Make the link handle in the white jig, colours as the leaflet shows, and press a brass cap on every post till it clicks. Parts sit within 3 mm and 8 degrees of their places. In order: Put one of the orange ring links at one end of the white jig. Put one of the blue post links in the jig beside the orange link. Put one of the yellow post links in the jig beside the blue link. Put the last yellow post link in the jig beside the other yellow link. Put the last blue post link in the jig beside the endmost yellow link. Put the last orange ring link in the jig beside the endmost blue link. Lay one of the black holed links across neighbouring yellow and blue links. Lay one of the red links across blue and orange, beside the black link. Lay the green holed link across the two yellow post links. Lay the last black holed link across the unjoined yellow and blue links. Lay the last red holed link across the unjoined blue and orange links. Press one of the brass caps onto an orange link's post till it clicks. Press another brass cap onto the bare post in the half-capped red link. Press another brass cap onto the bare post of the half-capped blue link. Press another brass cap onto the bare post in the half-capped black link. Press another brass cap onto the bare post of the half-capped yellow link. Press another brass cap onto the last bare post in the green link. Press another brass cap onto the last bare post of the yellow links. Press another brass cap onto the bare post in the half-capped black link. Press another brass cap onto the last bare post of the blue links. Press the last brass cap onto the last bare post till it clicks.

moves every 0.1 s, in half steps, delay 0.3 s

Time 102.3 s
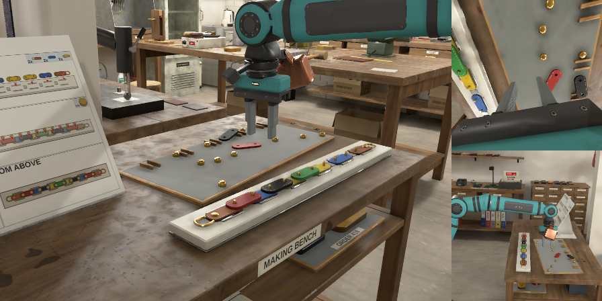C519 R516567488506600506417502556040

R446510606507488497500
R458516584
R468522561504494499500
R481518535
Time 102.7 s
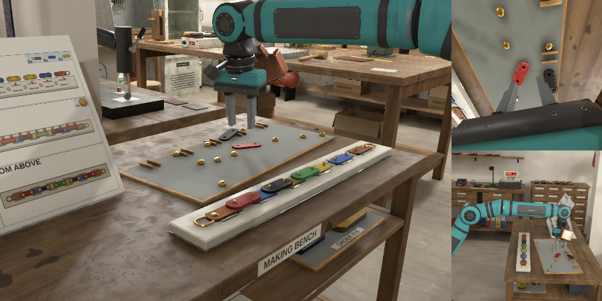C519 R507568506508599509414502551040

R491510517
hold
hold
hold
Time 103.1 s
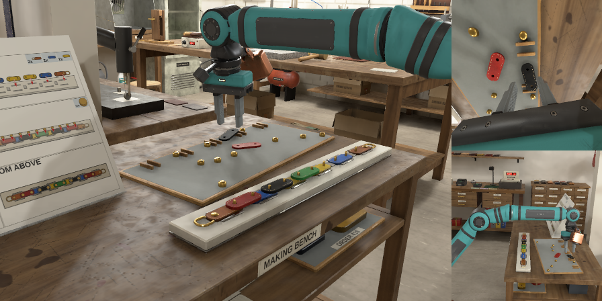C519 R502571516508599511412502548040

R500510498
R502522500
R502530500500500498500
R504528501
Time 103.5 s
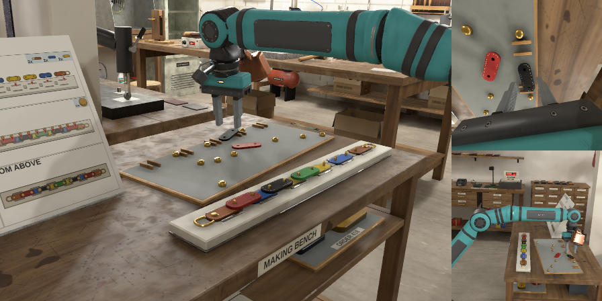C519 R501572516508599511412502548040

R502520498
R502514498
hold
hold
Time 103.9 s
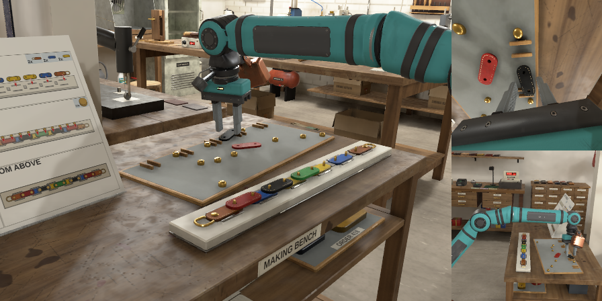C519 R502576517509599511412503548040

hold
R500496498500500500484
hold
hold
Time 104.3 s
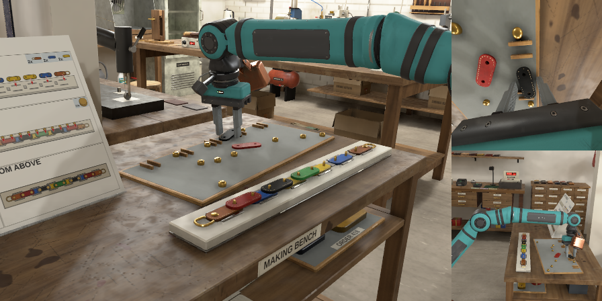C519 R502578517509599511412503548040

hold
hold
R502498498502500500495
hold
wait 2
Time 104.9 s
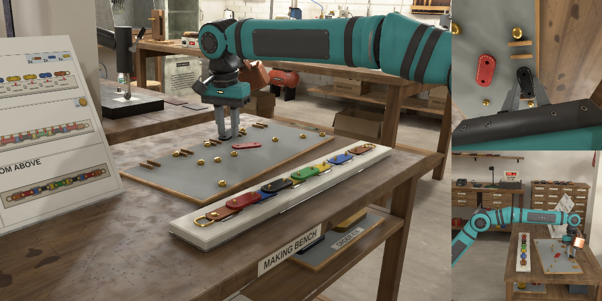C519 R502577517509599511412503548027

R501486496
R501472492
R510456481500500502500
R524448470498502502500
R546448450495506503500
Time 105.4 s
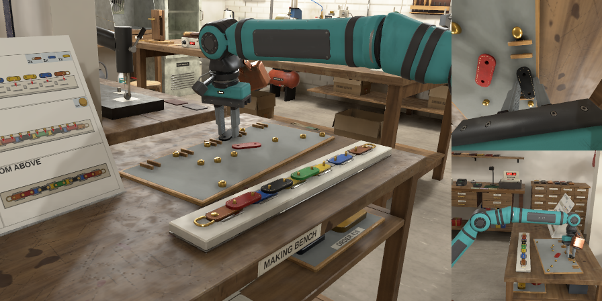C519 R502577517509599512412502548027

R568456429495510503500
R586468410495512505500
R599478396495514505500
R607488388493514505500
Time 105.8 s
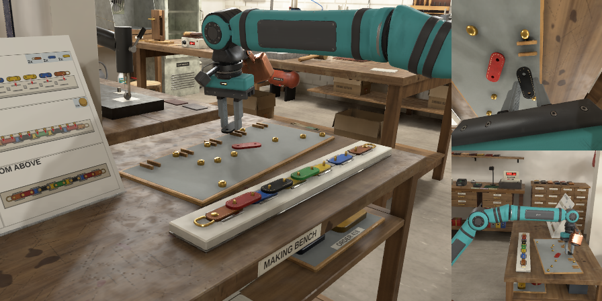C519 R505571513508599510413502549027

R611494387493514505500
R611496385493516505500
R611496385493516507500
R611496385493516507500
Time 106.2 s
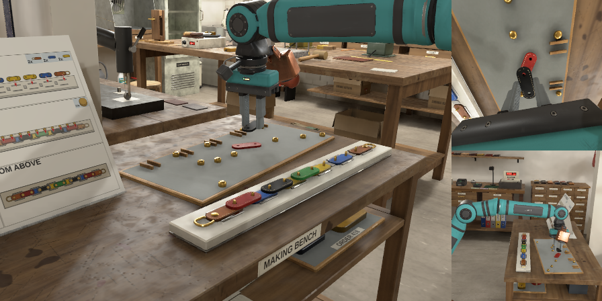C519 R519567498506600507417501555027

R611498385493516507500
R603504393493514505500
R593508404495512505500
R574516422495510503500
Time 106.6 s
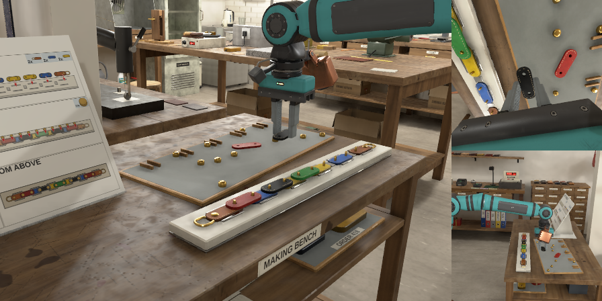C519 R536567481503600504421500562027

R556520441
R535516464
R518510481498502500500
R508502491
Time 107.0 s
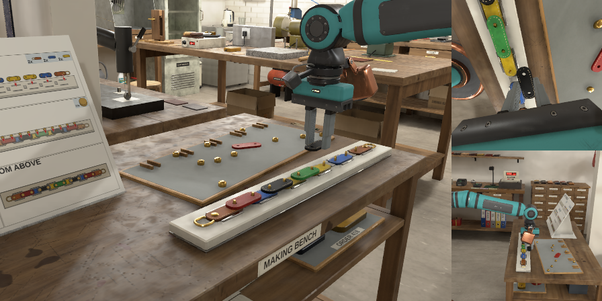C519 R549569468500600501426500567027

hold
hold
hold
hold
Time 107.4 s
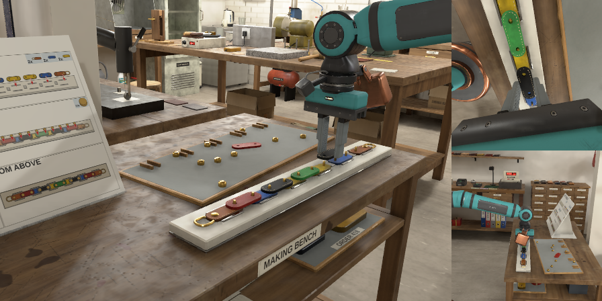C519 R552571464500600500427500568027

R500500498
R500504498
R500508498
R500510498
R500512498502502500500
R502510498
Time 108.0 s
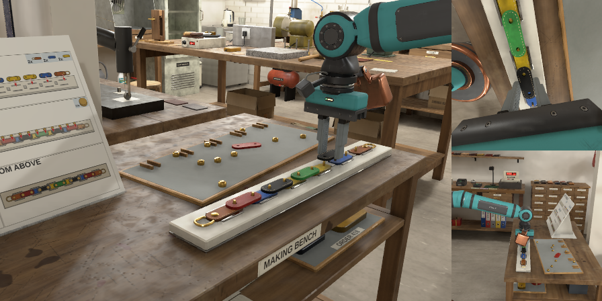C519 R552572464500600500427501568027

R502510498
R502508498
R500506498
hold
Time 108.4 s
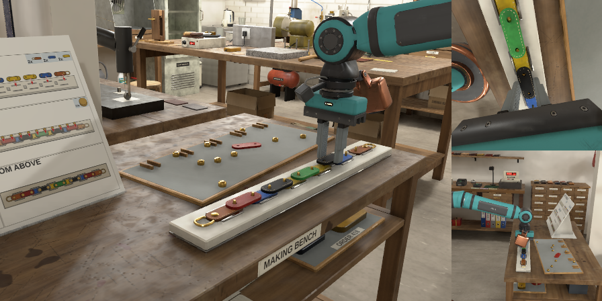C519 R552574464500600500427500568027

hold
hold
hold
R502498498500500500513
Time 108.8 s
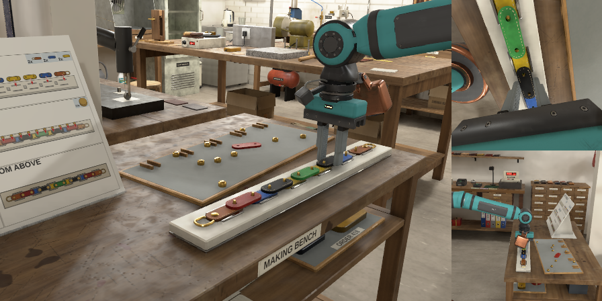C519 R552575464500600500427500569027

hold
hold
hold
hold
hold
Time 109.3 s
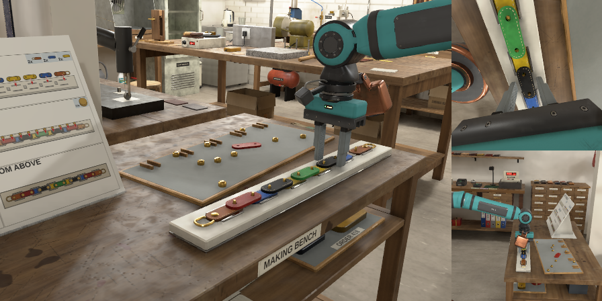C519 R552575464500600500427500569040

R500486498
R500476500
R491466506500502502500
R478462518500506502500
R456464537500512500500
R439470554500520500500
R420478568500524500500
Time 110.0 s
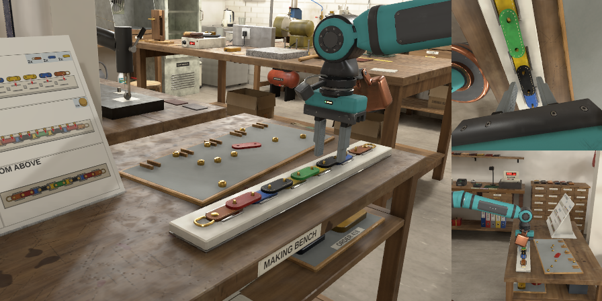C519 R551571465500600500428500569040

R410488579500528500500
R403492585500530500500
R400496589500532500500
R398498589500532500500
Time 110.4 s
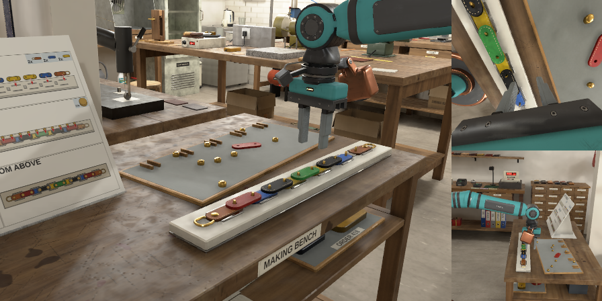C519 R541568474500600500436500577040

R398502587500532502500
R405506582500530502500
R415512574502526502500
R432520558502520500500
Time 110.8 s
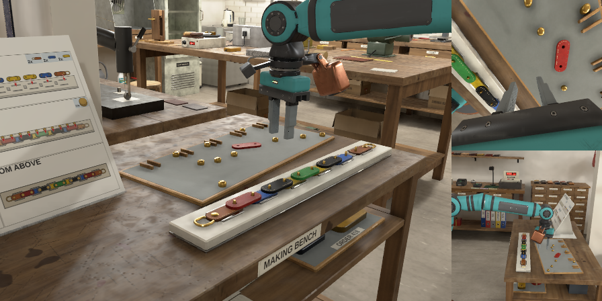C519 R526567487501600500449501586040

R451526544502516500500
R471522525
hold
R495504503
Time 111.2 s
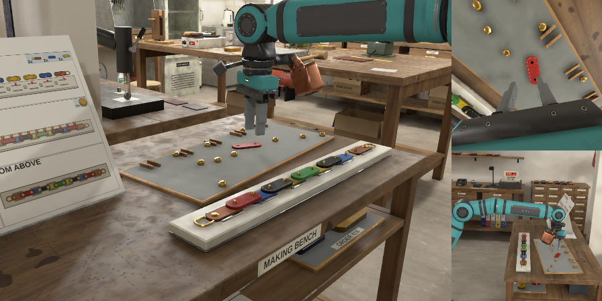C519 R514570498500600500460500592040

hold
hold
hold
R501512496
R499524496
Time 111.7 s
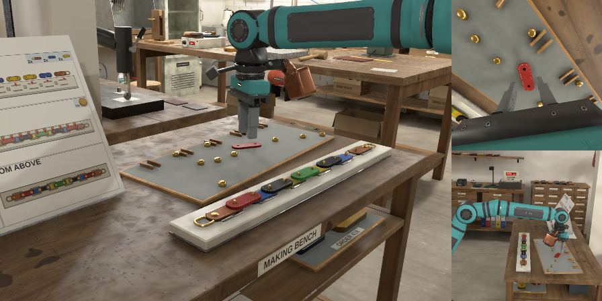C519 R512572500500600500462500593040

R499532496
R501530496
R500522498
R502514498
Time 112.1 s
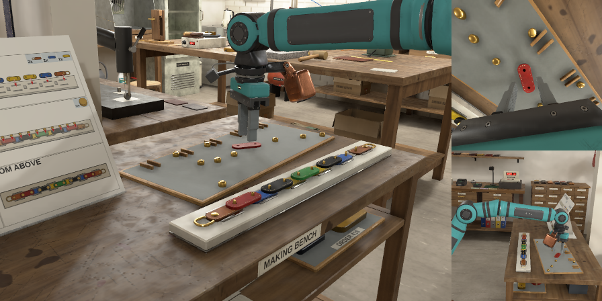C519 R512576499500600500462500592040

R500508498
hold
hold
R501498496500498500484
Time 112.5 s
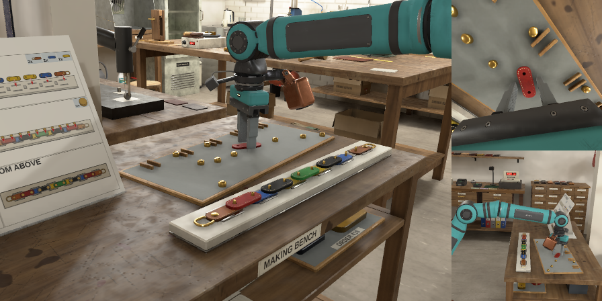C519 R512578499500600500462500592040

hold
hold
R502496498500500500500
hold
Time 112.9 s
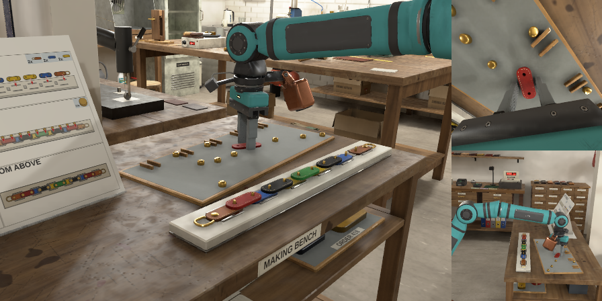C519 R512579499500600500461500592027

R502496498500500500495
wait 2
R500486498
R503472496
R514456492500498500500
R533444486500494500500
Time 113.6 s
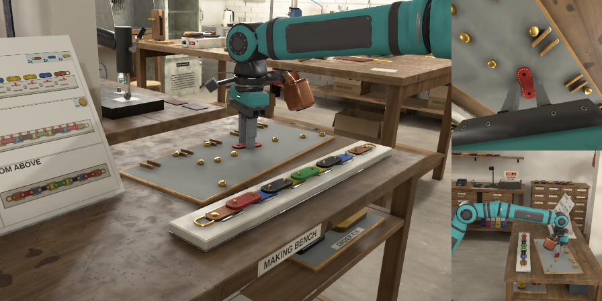C519 R512578499500600500461500592027

R561442477500488500500
R587448470500480500500
R611464460500476500500
R627476455500472500500
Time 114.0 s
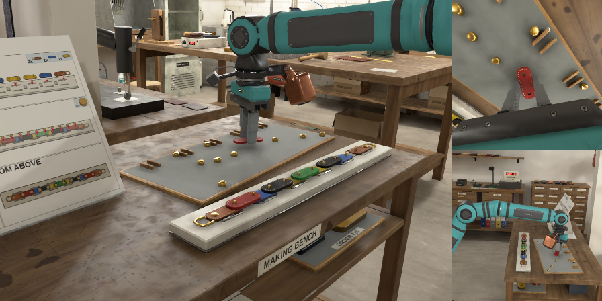C519 R514573498500600500460500592027

R637486451500470500500
R642492449500468500500
R644496448500468500500
R642498449500470498500
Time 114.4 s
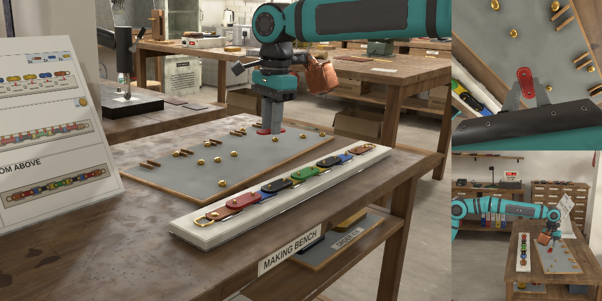C519 R530568493500600500449500586027

R635502452500472498500
R620508455500474498500
R596516465500478498500
R572520473500484500500
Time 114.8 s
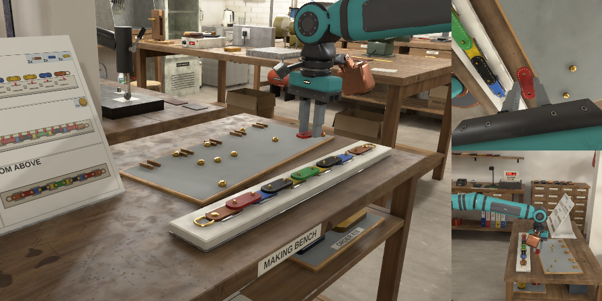C519 R551568486499600500436500577027

R544516482
hold
hold
hold
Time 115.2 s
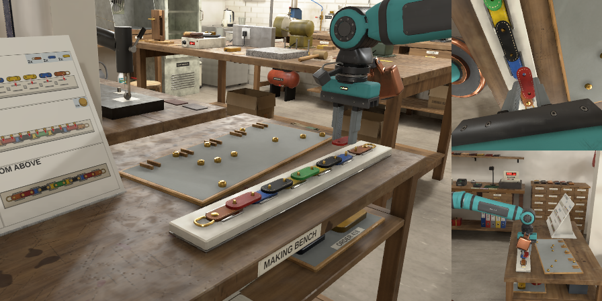C519 R565570481500600500428500569027

hold
hold
R502500498
R500504498
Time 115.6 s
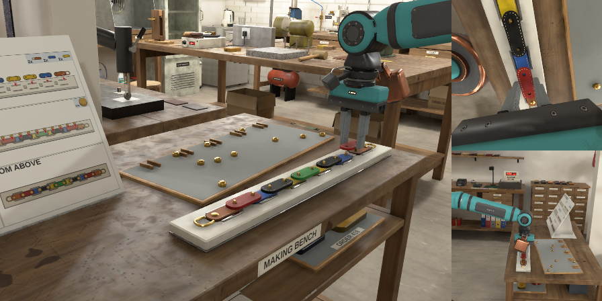C519 R567571480500600500427500568027

R500508498
R500510498
R500510498
R503510496
R501510496502498500500
R501510496
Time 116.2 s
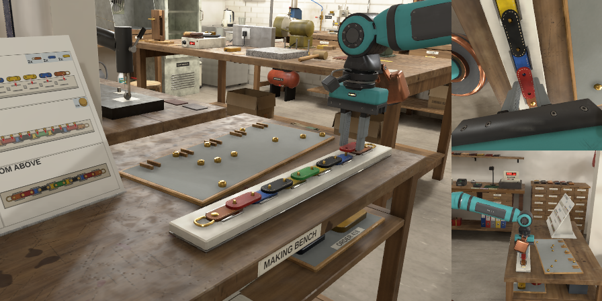C519 R567572481500600500427500568027

R500508498
R500504498500500500500
hold
hold
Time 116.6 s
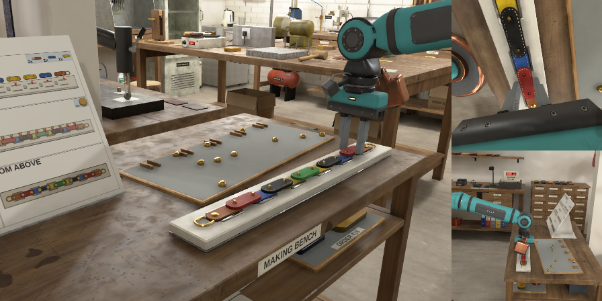C519 R567574480500600500426500568027

hold
R502498498500500500513
hold
hold
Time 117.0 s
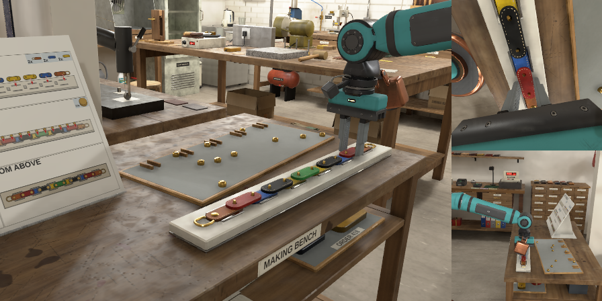C519 R567575480500600500427500568027

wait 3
R500486498
R500476500
R498466512
R497466528500500500485
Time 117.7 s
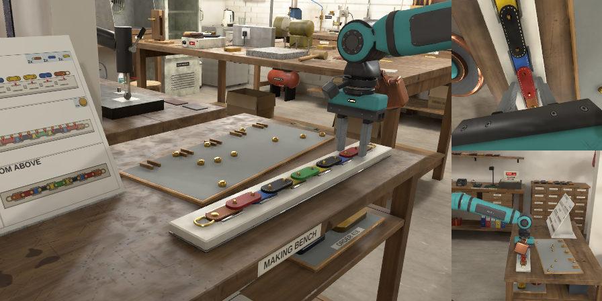C519 R567575480500600500427500568040

R493470558
R491476582
R486482607
R485488625
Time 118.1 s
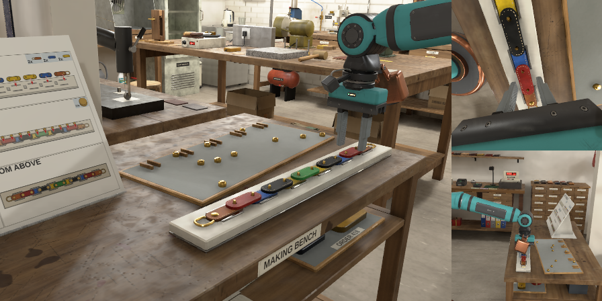C519 R567571483500600500427500568025

R483494635
R482498637
R484502629
R486508615
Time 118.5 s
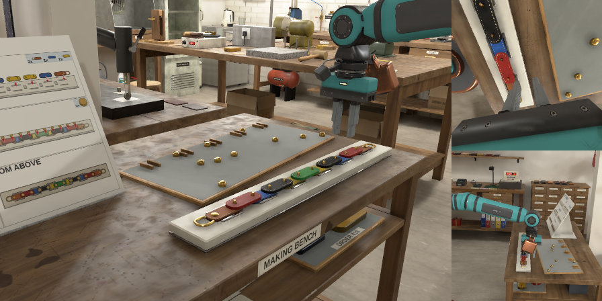C519 R564568501500600499427500568025

R489514592
R491518568
R497514540
hold
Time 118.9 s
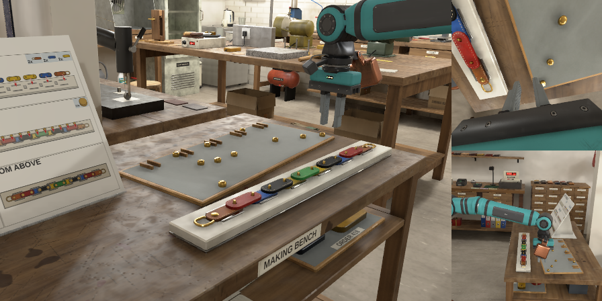C519 R562570519500600499426501568025

R499502506502500500500
hold
hold
hold
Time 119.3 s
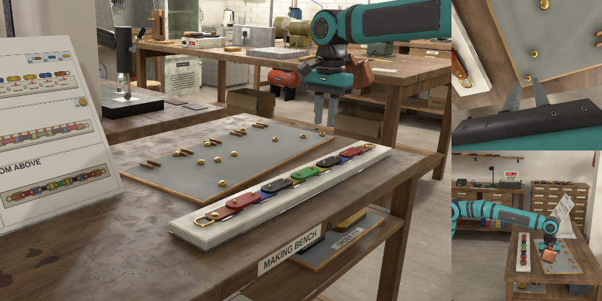C519 R561572525500600499427500568025

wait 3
R501496496
hold
hold
R501512496
R501526496
R501532496
R501530496
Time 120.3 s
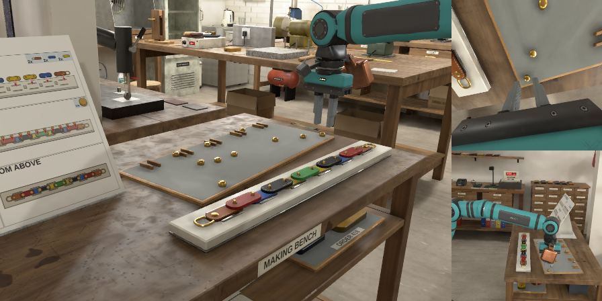C519 R561572525500600500427500568025

R500522498
R500514498
R500508498
hold
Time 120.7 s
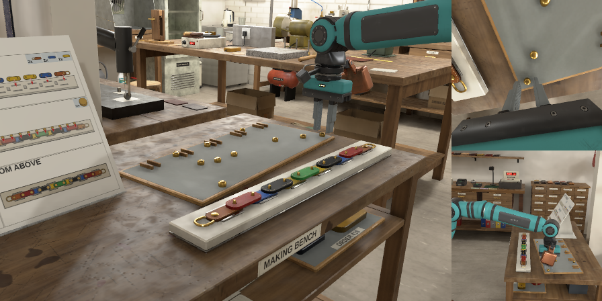C519 R561576525500600500427500568025

hold
R501498496500500500475
hold
hold
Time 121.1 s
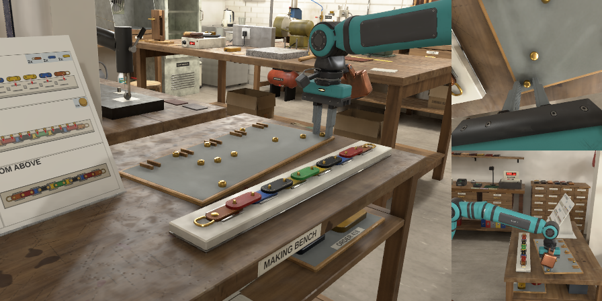C519 R561578525500600500427500568025

R500496498
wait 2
R502486498
R503472496
R505458485
R508448469
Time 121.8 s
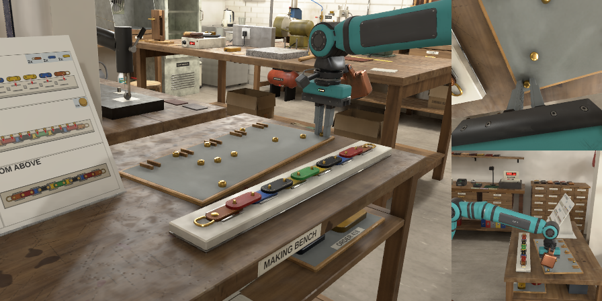C519 R561578525500600500427500568014

R513450443
R519456420
R525470397
R530480384
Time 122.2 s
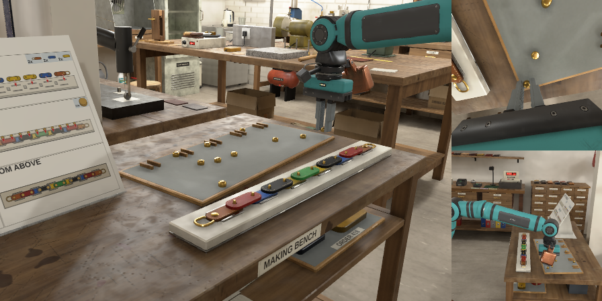C519 R561573522500600500427500568014

R532488374
R530494371
R529498377
R527500389
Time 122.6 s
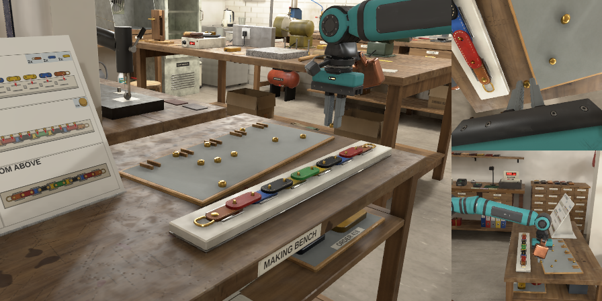C519 R565569508500600500427500568014

R523502411
R518504434
R512502459
hold
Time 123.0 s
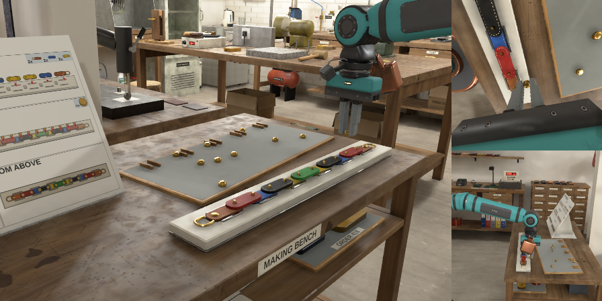C519 R569569491500600500427500568014

hold
hold
hold
R500498498
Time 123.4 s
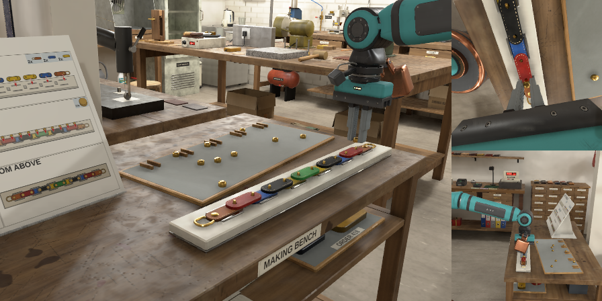C519 R571569484500600500427500568014

R500502498
R500506498
R502510498
R502512498
R502512498
R500512498
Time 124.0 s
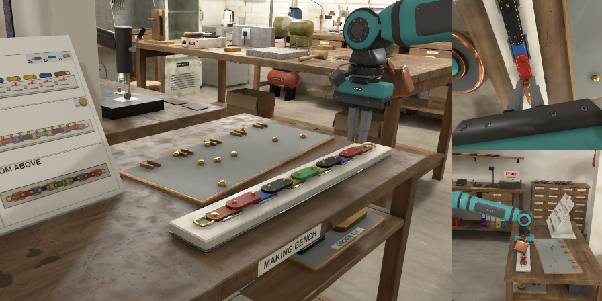C519 R571570484500600500427500568014

R500512498
R500512498
R500514498
R500512498
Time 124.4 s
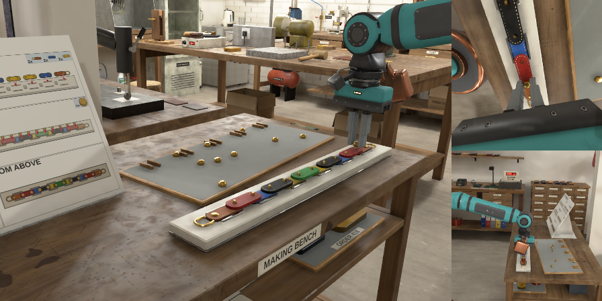C519 R571572484500600500427500568014

R500512498
hold
hold
R502504498
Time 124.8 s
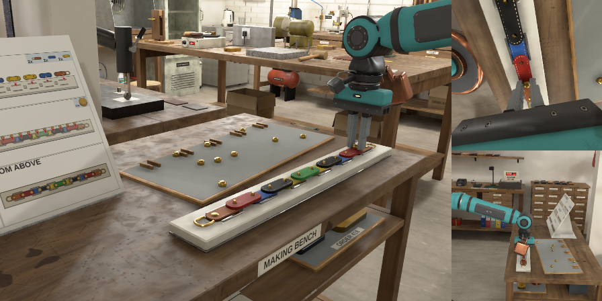C519 R571573484500600500427500568014

R502498498500500500511
R502496498
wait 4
R501496496
hold
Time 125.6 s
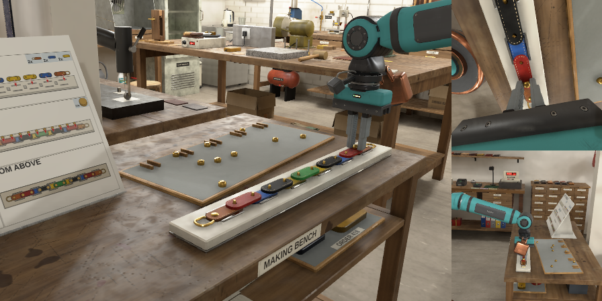C519 R571573485500600500427500568025

hold
R500486498
R500478500
R494472509
R486474522
R470480543
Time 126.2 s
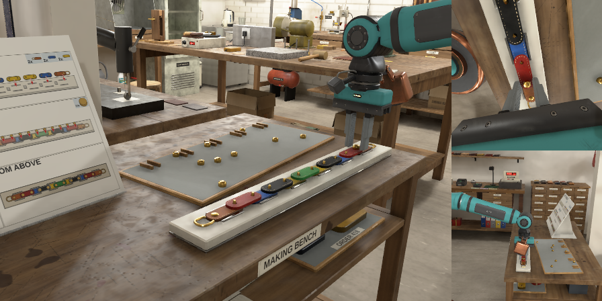C519 R571572485500600500427500568025

R455484565
R443488585
R437492598
R431496605
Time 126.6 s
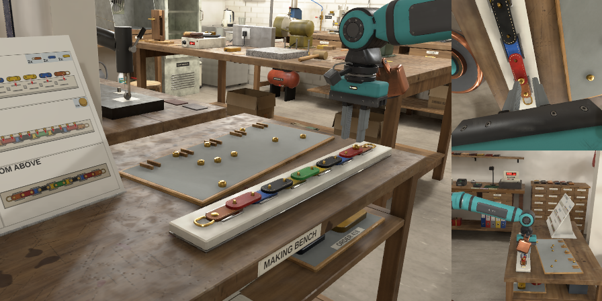C519 R567569490500600500427500568025

R431498607
R434504602
R440508591
R452514572
